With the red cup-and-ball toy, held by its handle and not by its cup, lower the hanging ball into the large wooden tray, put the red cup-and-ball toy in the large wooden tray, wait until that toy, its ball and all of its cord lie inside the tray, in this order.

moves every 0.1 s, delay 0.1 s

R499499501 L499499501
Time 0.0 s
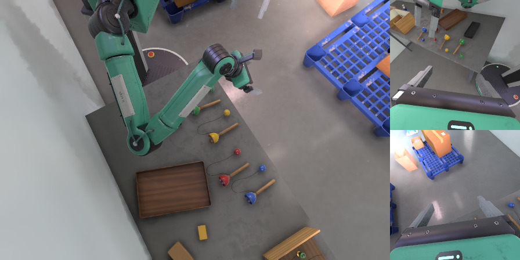C573 R551696358565574516524499403110e455709306 L546688422473568432423528558110e550714527

R499497501 L499497501
R499493501e502495501 L499493501e500494500
R499487501e501488501 L499487501e499488500
R499481502e500482501 L499481502e499482500
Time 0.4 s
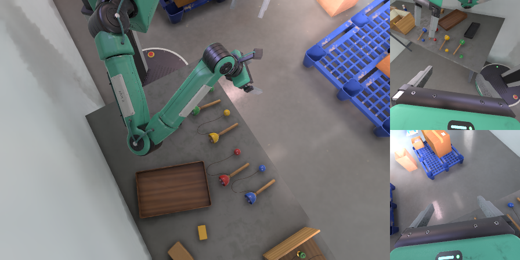C573 R551694358565575516524500403110e455708306 L547687421473568432423527558110e551713527

R499476502e502478501 L499476502e500478500
R499471501e504476501 L499472502e502475499
R499472501e504476500 L499472501e502475498
R499475501e503478501 L499475501e501478499
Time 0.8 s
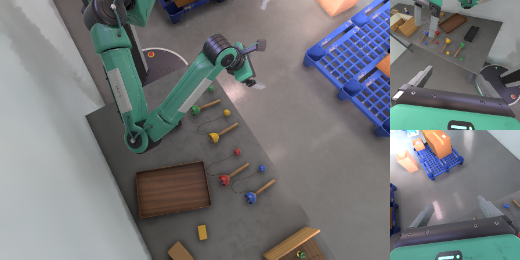C573 R551684358565574516524500403110e455699306 L546676422473568432423527558110e551704527

R499477501e502479501 L499478501e500479499
R500478501e501480501 L499479501e499480500
R499477501e501479501 L499477501e500479500
R499478502e501479501 L499478501e500479500
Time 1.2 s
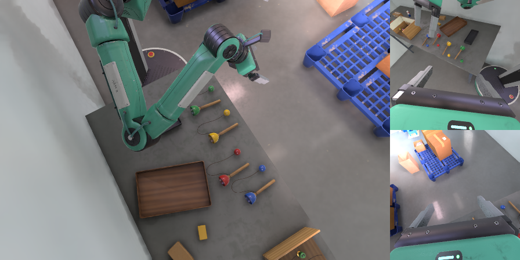C573 R551675358565575516524500403110e455690306 L546667422473568432423527558110e551694526

R499478502e501479501 L499478501e500479500
R499477501e502479501 L499478501e500479500
R499477501e502479501 L499478502e500479500
R499478501e501480501 L499479502e499480500
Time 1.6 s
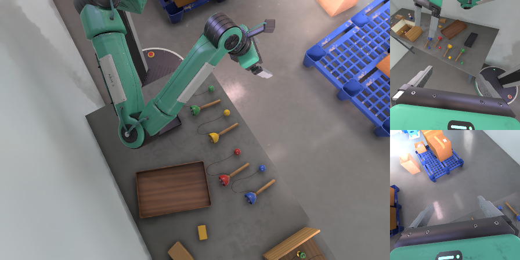C573 R551665358565574516524500403110e455681306 L546658421473568432423527558110e551685526

R499478501e501479501 L499478502e499479500
R499477502e501478501 L499477501e500478499
R499477502e501478500 L499477501e500478500
R499481501e500480501 L499481501e499481501
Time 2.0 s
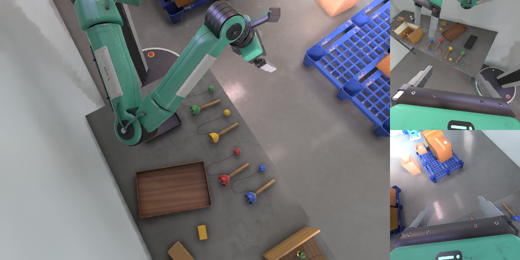C573 R551656358565574516524500403110e455672306 L546649422473568432423527558110e551676526

R499487501e498485501 L499487501e498486501
R499493501 L499494501
hold
hold
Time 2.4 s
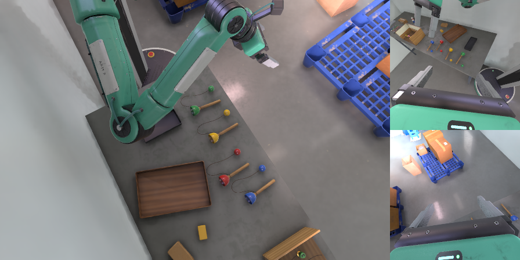C573 R551652358565574516524499403110e454665306 L546645421473568432423527558110e550670527

hold
L499498502
hold
R505500500500500498500
R513503496500500495500
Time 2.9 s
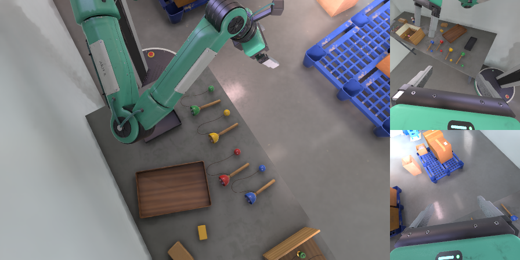C573 R551652358565574516524500403110e454666306 L546645422473568432423527558110e550670527

R524508490501500490500
R534511484502500486500
R541516479503501483500
R544518475503503481500
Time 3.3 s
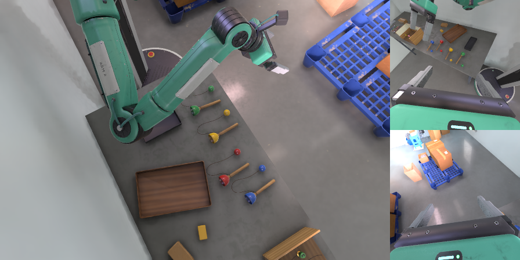C573 R561655354573566517524498403110e452670308 L546645422473568432423527558110e550670527

R543520471503504481500
R540521469503505481500
R538523467503507481500
R535524466503508481500
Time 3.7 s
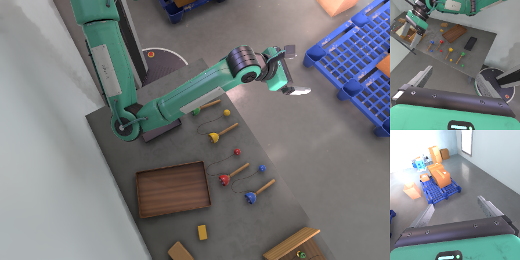C573 R579664341589544516519497402110e449681313 L546645422473568432423527558110e550670527

R531525464503510482500
R528526462503511482500
R524527461503513484500
R521527460503514485500
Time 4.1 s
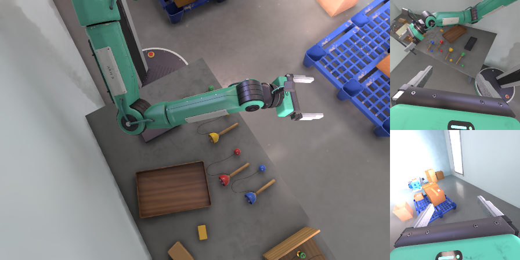C573 R593675326598520505505498400110e450692322 L546645422473568432423527558110e550670527

R517528460503515487500
R513527460503517488500
R509526461503518490500e528529555
R505526464504519493500e533526561
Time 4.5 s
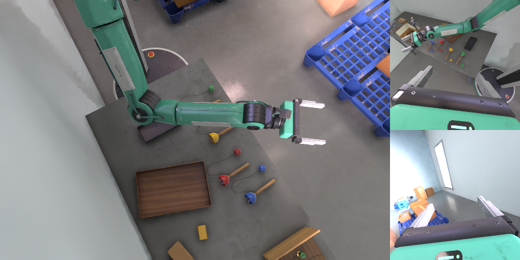C573 R600687309599501485485503401110e456703336 L546645421473568432423527558110e550670527

R501524467504520495500e537519565
R498523470504520497500e541511566
R495521473504520499500e545503566
R493519476505521500500e548493564
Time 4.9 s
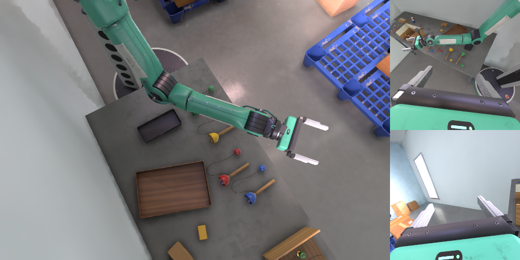C573 R601698294591495459460510409110e469711360 L546645422473568432423527558110e550670527

R492517480506520501500e550483561
R490514483506520502500
R488513486507520503500
R488512489507519504500
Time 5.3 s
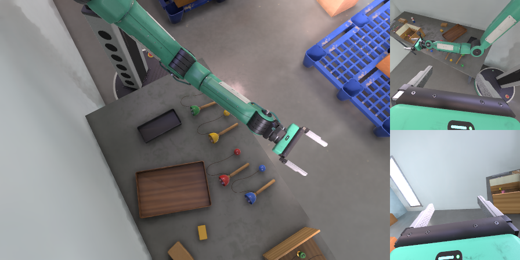C573 R598705285577500436437515424110e488706383 L547645422473568432423527558110e550670527

R487511492508519504500
R486510493509519504500
R486509496509518504500
R488507499508514503500e525465510
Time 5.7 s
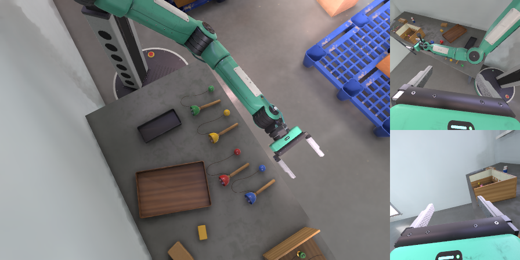C573 R593711281557511419418518445110e505690398 L547645422473568432423527558110e550670527

R493503500505508502500e512482503
R496500500e505493498
Re501498497
hold
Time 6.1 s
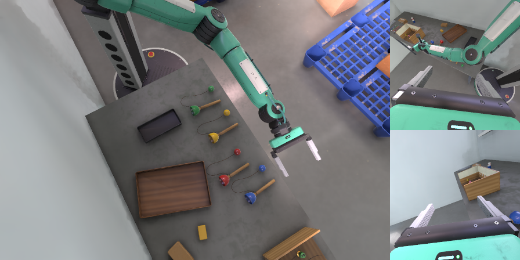C573 R590713281546518413411519458110e511681402 L547645422473568432423527558110e550670527

hold
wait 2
R498498500
R498497500
R498497500
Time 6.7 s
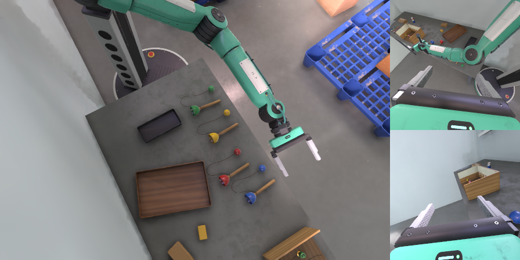C573 R590713281545518413411519458110e511681402 L547645422473568432423527558110e550670527

hold
hold
R498499499501502500500
R498500499502505500500
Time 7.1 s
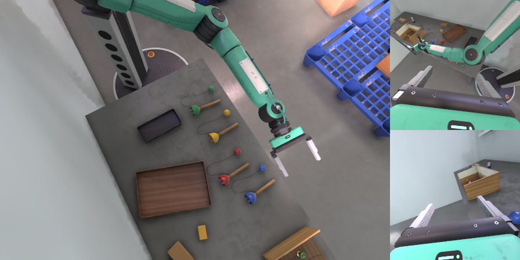C573 R590712281546518413411519458110e511681402 L547645422473568432423527558110e550670527

R497500499504509500500
R496501499506513501500e510485491
R495501499507515501500e510485488
R494503499508516501500e508488484
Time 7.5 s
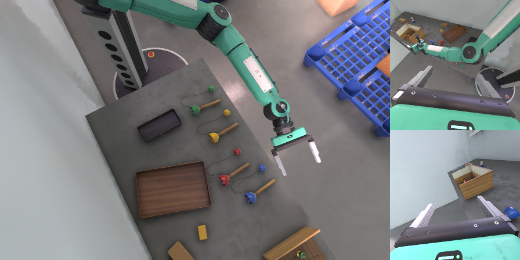C573 R589713280535523409407521470110e514676401 L547645422473568432423527558110e550670527

R493503499508517501500e506490481
R493502499508517501500e505491477
R492503500509517500500e503492475
R491503502509516499500e505490474
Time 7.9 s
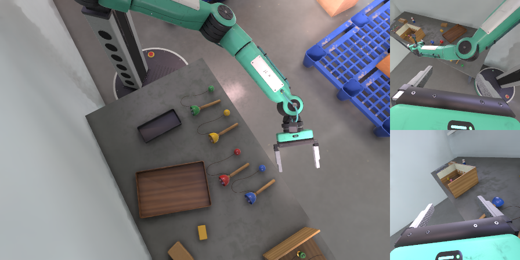C573 R587715280512534407402521495110e517671395 L547645422473568432423527558110e550670527

R489504503509516499500
R488504504509516499500
R487504505510516499500
R485505506510515498500
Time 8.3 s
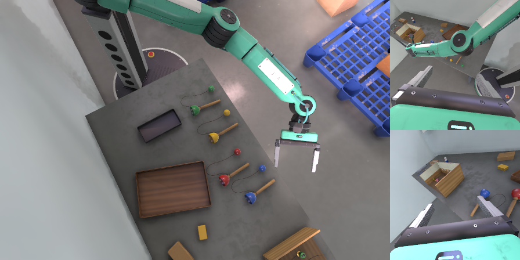C573 R584716281491545411405521521110e519667387 L547645422473568432423527558110e550670527

R481506508511515498500
R478508511512515498500
R475509514512514498500
R472511515512514499491
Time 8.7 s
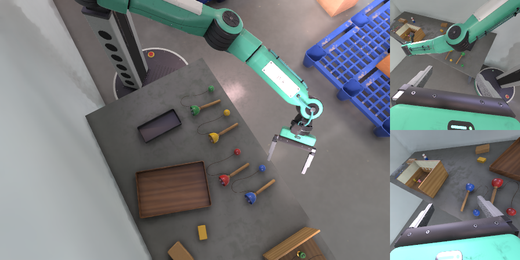C573 R577720284474559423412518544110e520662382 L547645422473568432423527558110e550670527

R470512516512514499500e503492499
R471512515512514499493
R473512514511515499500
R474511512510515499500
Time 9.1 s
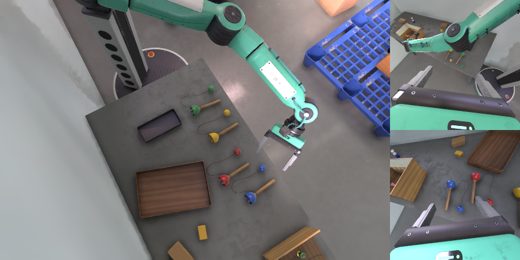C573 R566725290461571441423511563100e522659385 L546645422473568432423527558110e550670527

R477510511509513499500
R481508511508511499500
R485505509506508499500
R489503507504505499500
